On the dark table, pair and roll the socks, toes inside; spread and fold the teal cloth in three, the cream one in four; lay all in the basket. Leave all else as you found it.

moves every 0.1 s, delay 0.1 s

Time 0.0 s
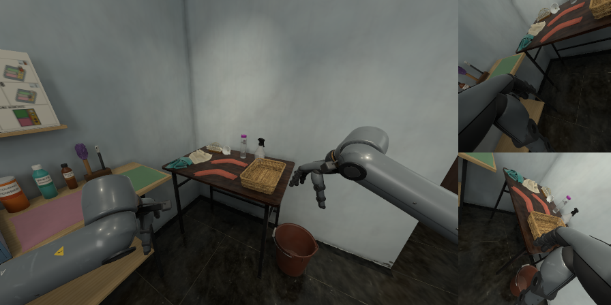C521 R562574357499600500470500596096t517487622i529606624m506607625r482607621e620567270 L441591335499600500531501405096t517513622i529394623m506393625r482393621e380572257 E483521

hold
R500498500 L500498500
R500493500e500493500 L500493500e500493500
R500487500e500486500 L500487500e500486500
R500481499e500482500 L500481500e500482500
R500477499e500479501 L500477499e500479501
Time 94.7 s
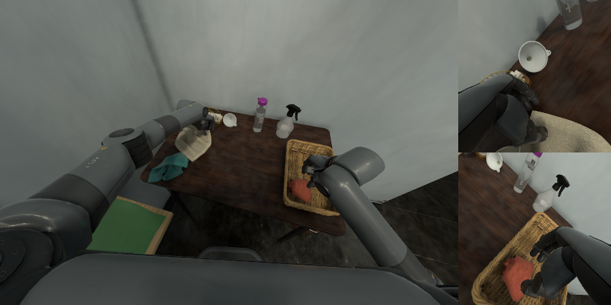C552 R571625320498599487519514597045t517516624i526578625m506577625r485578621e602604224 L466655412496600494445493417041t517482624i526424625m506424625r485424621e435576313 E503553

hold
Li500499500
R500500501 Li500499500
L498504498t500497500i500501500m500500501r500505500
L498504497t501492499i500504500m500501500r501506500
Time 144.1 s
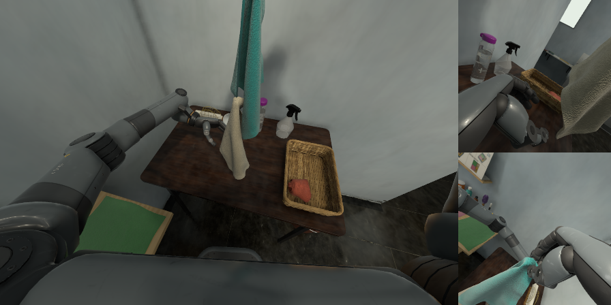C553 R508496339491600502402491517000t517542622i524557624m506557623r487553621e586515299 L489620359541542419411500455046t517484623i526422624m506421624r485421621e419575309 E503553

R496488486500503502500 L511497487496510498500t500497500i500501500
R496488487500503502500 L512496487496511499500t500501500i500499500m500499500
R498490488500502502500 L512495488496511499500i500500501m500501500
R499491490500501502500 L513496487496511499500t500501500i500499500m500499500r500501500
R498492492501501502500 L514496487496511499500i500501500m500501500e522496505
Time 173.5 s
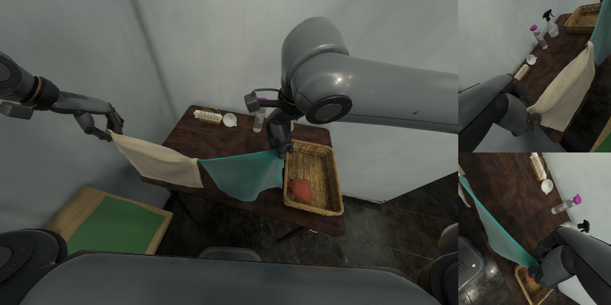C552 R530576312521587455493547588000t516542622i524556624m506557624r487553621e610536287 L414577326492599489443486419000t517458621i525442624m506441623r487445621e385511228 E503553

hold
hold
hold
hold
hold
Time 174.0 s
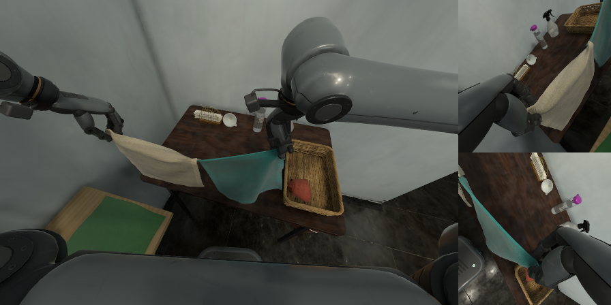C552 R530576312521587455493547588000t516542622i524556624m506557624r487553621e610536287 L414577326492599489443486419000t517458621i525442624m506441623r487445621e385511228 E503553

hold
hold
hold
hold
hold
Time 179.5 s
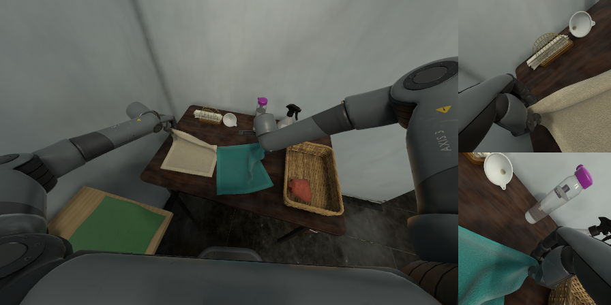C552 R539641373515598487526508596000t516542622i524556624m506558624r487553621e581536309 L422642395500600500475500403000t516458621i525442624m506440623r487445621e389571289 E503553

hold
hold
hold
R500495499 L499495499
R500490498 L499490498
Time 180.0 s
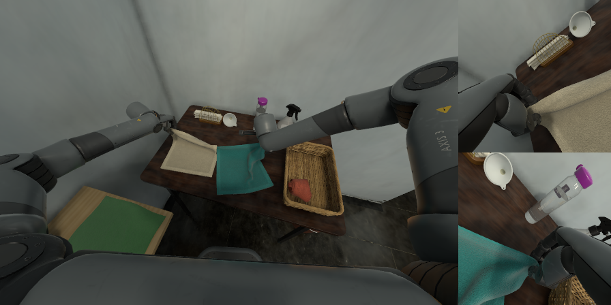C552 R539641373515598487526509596000t516542622i524556624m506558624r487553621e581536308 L422642395500600500475500403000t516458621i525442624m506440623r487445621e389571289 E503553

R500483495 L499483495
R499479491499499500500 L499478491
R498481485498498500500 L498481485
R497488478497498501500e507486493 L497488478500501500500e486485484
R497502472497497501500 L496503471
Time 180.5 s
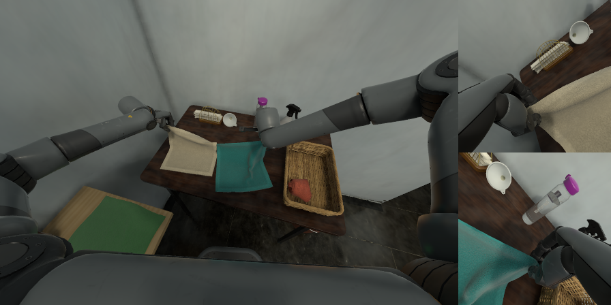C552 R538632367514598486524510596000t516542622i524556624m506558624r487553621e584530306 L421633390500600500475500403000t516458621i525442624m506440623r487445621e385566285 E503553

R496515468496495501500 L495515468500501500500
R496524469496495501500 L496524469499502500500
R497529473497496500500 L497528473
R498530480498498500500e497516505 L498530481500501499500
R498529487499499500500e494516506 L498529488
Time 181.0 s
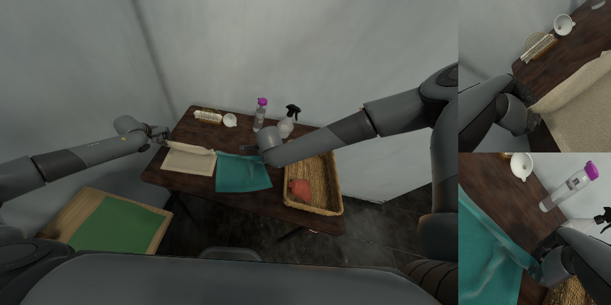C552 R536643352515597481517516597000t516542622i524556624m506557624r487553621e588532304 L419644374500600500473500404000t516458621i525442624m506440623r487445621e378564274 E503553

R499524494499499501500 L499524494
R500518498 L499519498
R500509500500500500500 L500509500
hold
R500500500
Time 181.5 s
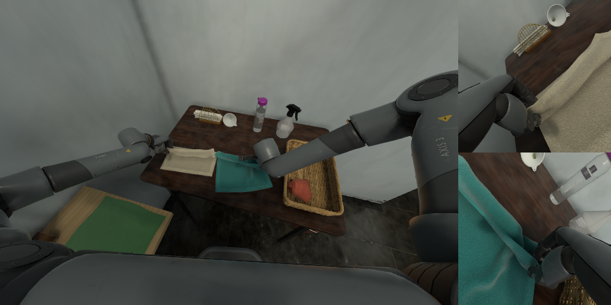C552 R536653349515597480516517597000t516542622i524556624m506557624r487553621e586539306 L419653372500600500472500404000t516458621i525442624m506440623r487445621e379570272 E503553

R500500500 L500501500
L500501501
R500500502 L501500504
R501500503 L503500510499500501500
R502500505 L506500519498499501500
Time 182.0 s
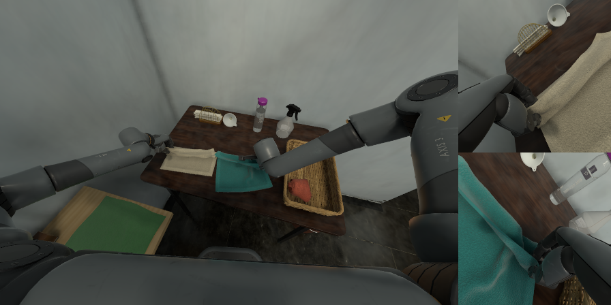C552 R536653350515597480516517597000t516542622i524556624m506557624r487553621e586539307 L420653374500600499472499404000t516458621i525442624m506440623r487445621e380571275 E503553

R502500508500501500500 L508500527
R503500512 L509501533498499501500
R504500515500501500500 L510501536497499501500
R506500520501501501500e496500502 L511500536497499501500e527504532
R507500524502501501500 L510501534498499501500e528503530
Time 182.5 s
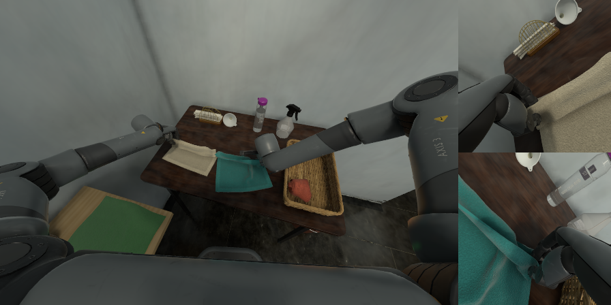C552 R538653356514597480517517597000t516542622i524556624m506557624r487553621e585540307 L424654389499600495474495404000t516458621i525442624m506440623r487445621e389575286 E503553

R508500528502500501500 L509501532499498501500e529504527
R508501531502500501500 L508502528499498500500
R507500532503500502500 L507501523499499500500
R505501531504499502500 L505501517499499501500
R504501528504498501500 L503501510
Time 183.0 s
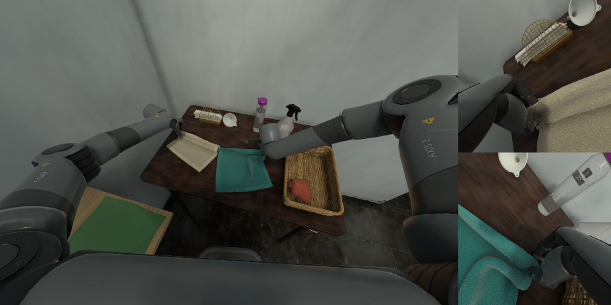C553 R542653373511598484517514598000t516542622i524556624m506557624r487553621e583542308 L428654405499600492477492403000t516458621i524442624m506440623r487445621e405576301 E503553

R502501526504497501500e494508503 L502502505
R502501522503498502500e493506503
R501502516502498501500 L500501501
R501501510
hold
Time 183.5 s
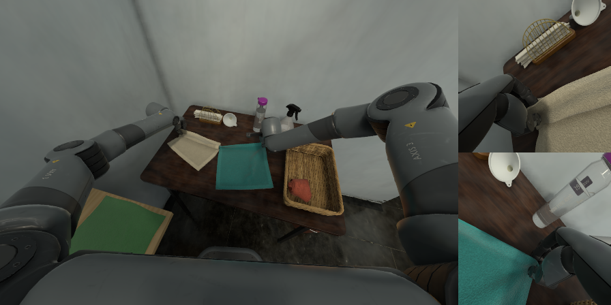C552 R543654385510599490513509599000t516542622i524556624m506557624r487553621e579546310 L429654407498600492477491403000t516458621i524442624m506440623r487445621e409577304 E503553

hold
hold
hold
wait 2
R500500500501500500500
hold
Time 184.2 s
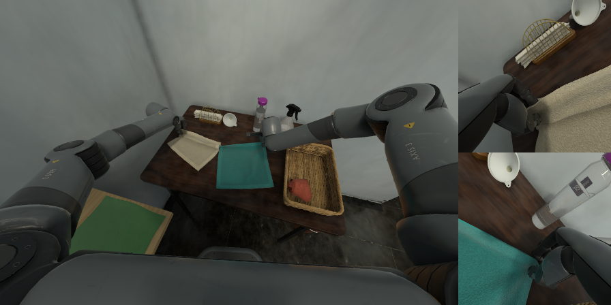C552 R543653385510599490513509599000t516542622i524556624m506557624r487553621e579546310 L429654407498600492477491403000t516458621i524442624m506440623r487445621e409577304 E503553

R500500501501500500500t502504499i500496499m500499500r500501500
R500499502502500500500t501496501i500501500m500502500r500505500
R500499502503500500500t501491502i500504501m500503501r499508500
R500500502503500500500t501491502m500503501
R500500502503500500500t500490501i501507501m500505501r499507500
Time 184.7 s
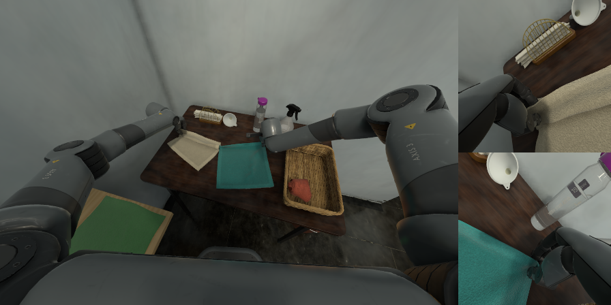C552 R543653386510599494512505599004t517538623i524558624m506559624r486558621e580547310 L429654407498600492477491403000t516458621i524442624m506440623r487445621e409577304 E503553

R500499502503500500500t500496500i500503500m500502500r500502500
R500494502502500501500t500494500i501506500m500506500r499506500
R500488502502500502500t500499500i500501500m500502500r500502500
R499480502502500504500t500494500i501506500m500506500r499506500
R496475501501500505500t500498500i500502500m500502500r500502500e509482495
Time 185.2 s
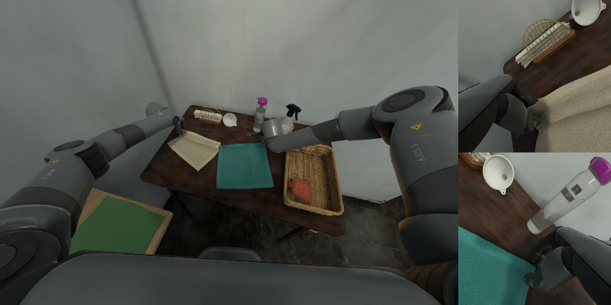C552 R543650387509600499512500599021t517529624i525565625m506565625r486566621e583547309 L429654407498600492477491403000t516458621i524442624m506440623r487445621e409577304 E503553

R487476499501499505500t500493500i501507500m500507500r499506500e503484498
R475481496500498504500t500498500i500501500m500502500r500502500e498488500
R462490494500496503500t500494500i501505500m500505500r500506500e489496505
R451498491500495501500t500498500i500501500m500501500r500501500e480502509
R449502490500495500500t500495500i500505500m500504500r500504500e474505511
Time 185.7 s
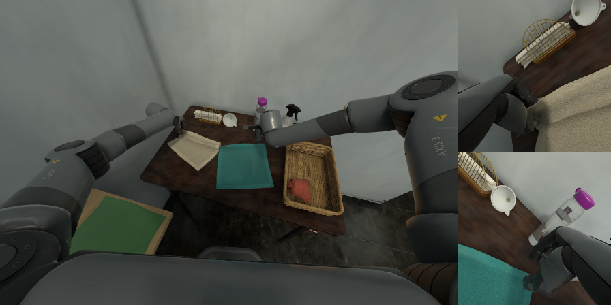C552 R532640386500600500509500600032t517523624i526571625m506571625r485571621e583540308 L429654407498600492477491403000t516458621i524442624m506440623r487445621e409577304 E503553

R450504490500495500500t500498500i500502500m500502500r500501500e473505510
R452504491500496500500t500496500i500504500m500504500r500504500
R452504491500496500500t500498500i500501500m500502500r500502500
R452504491500495500500t500497500i500503500m500503500r500503500e472508507
R452504491500495501500e470507506
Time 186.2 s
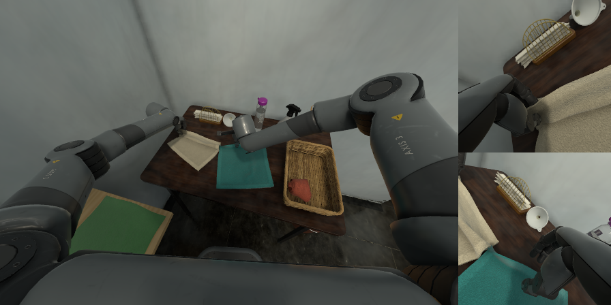C552 R504642380501600500500500600042t517518624i526576625m506576625r485576621e568544313 L429654407498600492477491403000t516458621i524442624m506440623r487445621e409577304 E503553

R452503490500496501500t500497500i500503500m500503500r500503500e468509505
R452503490500496500500r500502500e468511502
R453503491500495500500t500497500i500502500m500502500r500503500e466511501
R453504491501495500500i500502500e466511498
R452504491501496500500t500497500i500503500m500502500r500502500e463513496
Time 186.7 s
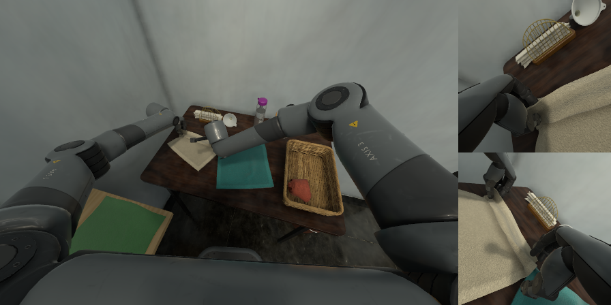C552 R477644374500600499491501600048t516515624i526579625m506579625r485579621e550549315 L429655407498600492477491403000t516458621i524442624m506440623r487445621e409577304 E503553

R452505490500496500500r500502500e463513493
R460508492500496500500m500502500r500502500e467515492
R468512494501496500500e474516490
R481516496 L500498500
R491518498500499501500 L501495501
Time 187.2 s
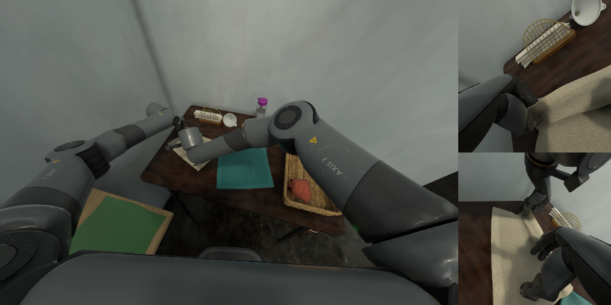C552 R454648370501600500484500599054t516512624i527582625m506582625r484582621e532557311 L429655407498600492477491403000t516458621i524442624m506440623r487445621e409577304 E503553

R497517500e497520495 L502490501501500500500
R499514499e501519496 L502484502502500500500
R501508497500499500500e505512498 L502480501
R501502494500496500500e507505502 L503479501501500499500
R501502489500492500500e515503503 L502484500501499499500
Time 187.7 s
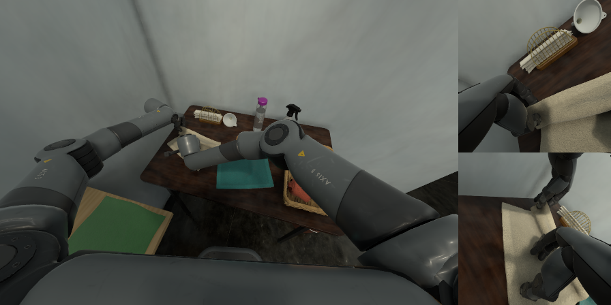C552 R452655369500600500481500598054t516512624i527582625m506582625r484582621e531566309 L430647408498600494477493403000t516458621i524442624m506440623r487445621e405573303 E503553

R500502484500488500500t501499500 L500490499
R501502480499486500500 L499497497
R502502478499485500500 L498501495
R503502478499484500500i500500499 L497506494500499500500
R504502478499484500500 L496508495
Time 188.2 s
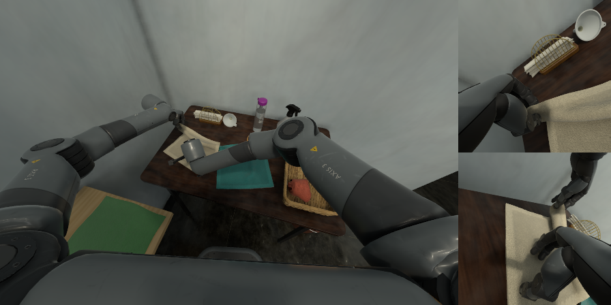C552 R452655361500600501462499592055t517512623i527583625m506583625r484582621e538565311 L430644406499600494478494403000t516458621i524442624m506440623r487445621e402573301 E503553

R506502478499484500500 L496512495499499500500
R507502479499485500500t500498500e516491504 L496514496499499500500
R507502482499487500500e513492503 L497515496499499500500
R506501486499490500500t499498500e510494502 L497515496499499500500
R505497491499494500500i500499501 L497513497499499501500
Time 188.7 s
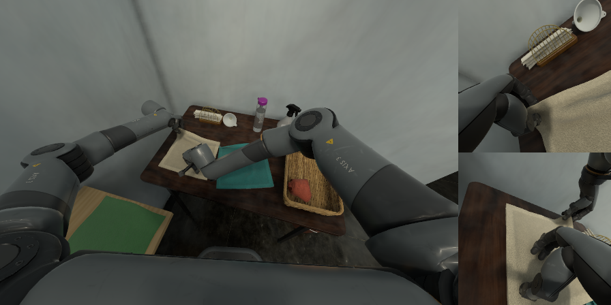C552 R455655350500600501438499578055t517511623i527583624m506583625r484582621e546561313 L428650404499600493480493402000t516458621i524442624m506440623r487445621e402575300 E503553

R505490495 L498510498
R507480497 L499505499499500500500
R510472497t500501500
R510471498
R508476498e507476502
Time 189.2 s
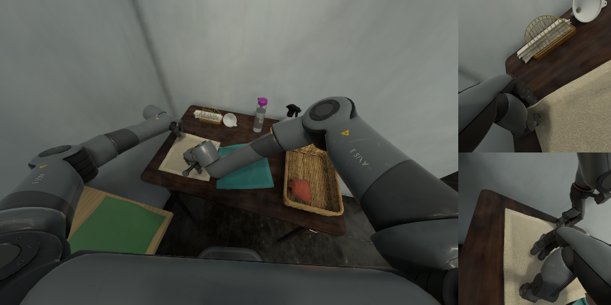C553 R459647347500600501434499575056t516510623i527582625m506582625r484582621e553554314 L427655403498600491481491402000t516458621i524442624m506440623r487445621e403577300 E503553

R504487499e504484500
R501496500
hold
hold
R503500501500498500500
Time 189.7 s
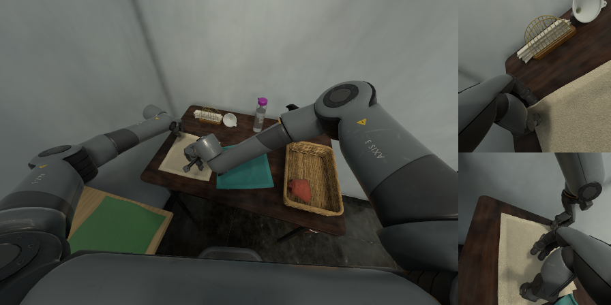C553 R461641347500600501434500575055t517511623i527582625m506582625r484582621e555548315 L427655403498600491481491402000t516458621i524442624m506440623r487445621e403577300 E503553

R507499503500497500500 L500500500501500500500
R513499506500495500500 L500500501502500500500
R519499509500493500500 L500499501502500499500
R524499511500491500500 L501499501502500499500t502498499i500503499m500501500r500498500
R527499512500490501500 L501499501503500500500t501506501i500499500m500498500r500495500
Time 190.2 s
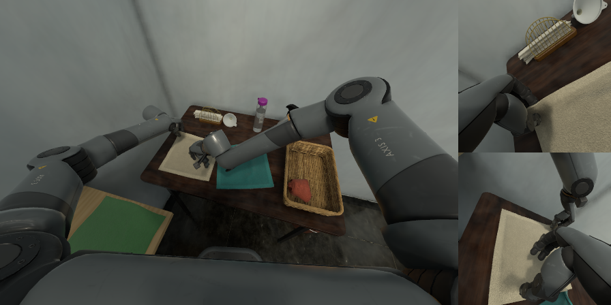C552 R469640351500600501425500566055t517511624i527582625m506582625r484582621e562545314 L427654403499600494480494402000t516458621i524442624m506440623r487445621e403577299 E503553

R527499513499490501500 L501499502503500500500t501512502i501494501m500496501r499492500
R528500513499490500500 L500498502503500499500i500495501m500497501
R527499513500489500500 L500495502t500511502i501492501m500495501r499493500
R527499513500489500500 L500490502502499500500t500504500i500497500m500498500r500497500
R527498513500490500500 L501482503502500500500t500506500i501494500m500494500r499494500
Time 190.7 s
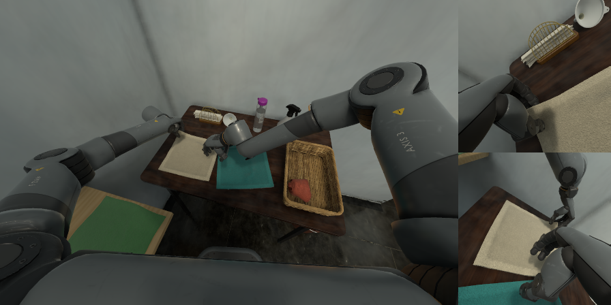C553 R482640357499600501414499551055t517511624i527582625m506582625r484582621e568539313 L427653404500600498481498402020t517471624i525435625m506435625r486435621e402577298 E503553

R528499513500490500500 L502477501t500502500i500499500m500498500r500498500
R528499513500489500500 L506475498500502500500t500506500i501495500m500494500r499494500
R527499513500489500500 L513479492500505500500t500503500i500498500m500498500r500498500
R527499513500490500500e497495500 L522485485500509500500t500505500i500495500m500495500r500496500e489490495
R527499513500490500500e499499500 L530493478500512500500t500502500i500498500m500498500r500498500e490493494
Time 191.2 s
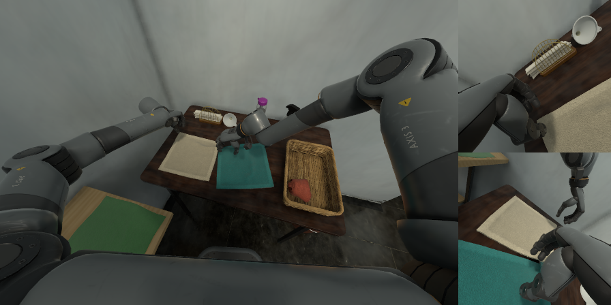C552 R497639365499600501405499533055t517511624i527582625m506582625r484582621e566531312 L431641403500600500475500403030t517477623i526430625m506430624r485429621e397573296 E503553

R527499512499490500500e503504500 L537498473500514499500t500503500i500497500m500497500r500497500e492497493
R527499513499489500500e508510500 L540502470500515499500i500498500m500498500r500498500
R528500513500489500500e510514500 L540503469500516500500t500503500i500498500m500498500r500498500
R527500513500490500500e510516500 L540502470500516500500i500498500m500498500r500498500
R526499513500490500500e512519499 L540502469500515499500t500502500i500498500r500498500
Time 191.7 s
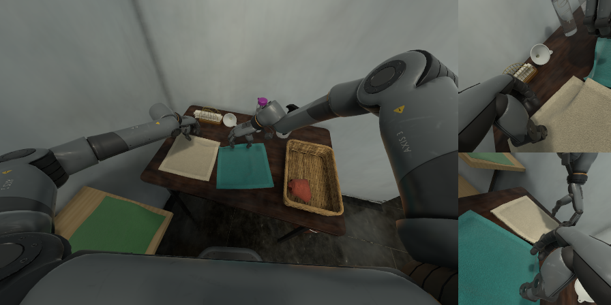C552 R512639372499600501401498513055t517511624i527582625m506582625r484582621e569535312 L452641387500600501449501414038t517481623i526426625m506426625r485426621e393571293 E503553

R525499512500490500500e510522500 L540502469500515499500t500502500i500498500m500498500r500498500
R522501510500491500500e505519500 L540503469500516500500
R518501508500493501500e504518500 L541502470500516500500t500502500i500498500m500498500r500498500
R510503505500496500500e503515501 L541503469500516499500
R505504503500498500500e500510500 L540503469500516499500t500502500i500498500m500498500r500498500
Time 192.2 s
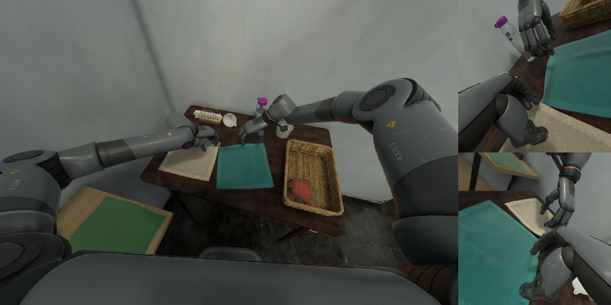C553 R524639378498600500400498496055t517511624i527582625m506582625r484582621e574545312 L475643370500600501426501433044t516483623i526423625m506423625r485423621e394573293 E503553

R502505501e500509500 L540502469499516500500
R500505500e502508499 L540502469499515500500t500502500i500498500m500498500r500498500
R500506500e501507499 L540502470500515499500
R500505500e501508500 L540503470500516499500t500502500i500498500m500498500r500498500
R499504500e501508500 L540501470500516500500m500499500
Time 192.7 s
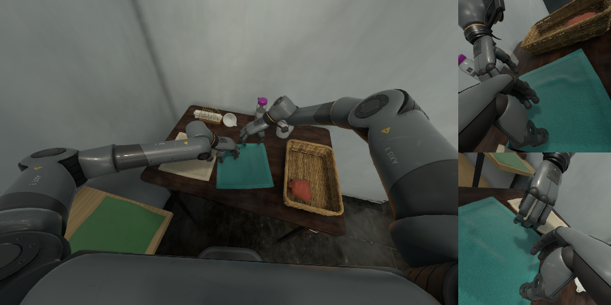C553 R525642378498600500400498495055t517511624i527582625m506582625r484582621e574550311 L497644354501600500409501458048t516485623i526421625m506420625r485421621e400576297 E503553

R499506500e501508498 L540502469500515500500t500502500i500498500m500499500r500498500
R500506500e500507499 L541503469500515499500m500499500
R500506500e500507499 L539502471500515499500t501502500
R500507500e500509499 L533504474500513500500m500499500
R500509499e500511499 L528506479500511499500t500501500
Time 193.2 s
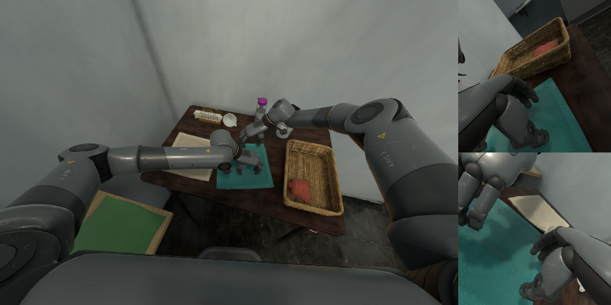C552 R525646378498600500400498495055t517511624i527582625m506582625r484582621e574556311 L521646336501600500401501488053t517488623i527419625m506419625r484418621e414580305 E503553

R500511500e499513498 L519511486500507499500
R500513500e497513498 L510513492500504500500
R499515500e495514498 L503515497
R499515500 L501514499
R500513500 L500513500
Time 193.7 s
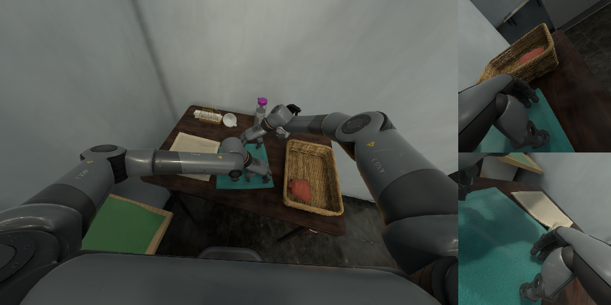C552 R525653378498600500400498496055t517511624i527582625m506582625r484582621e572563310 L527654332501600500400501495053t517488623i527419625m506418625r484418621e420584305 E503553

R500510499 L500510500
R500505499 L500505500
hold
hold
R500503500r500498500 Lt500499500
Rt501505500i500498500m500499500r501494500
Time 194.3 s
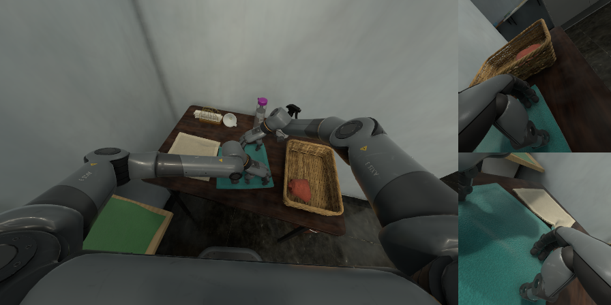C552 R525655378498600500400498495055t516511623i527582625m506582625r484582621e571565310 L527656332501600500400501495053t517488623i527419625m506418625r484418621e421585305 E503553

Rt501509500i500496500m500497500 L499500500
Rt501510499i500495499
Rt500510499i500494499m500496499r500497500 Lt500498500i500502500m500502500r500502500
R499503499t500509499i500494499m500495499r500496500 Lt500495500m500501500r501506500
R498503499t500507500i500495500m500495500r500496500 L498501500t501490500i500505500m500503500
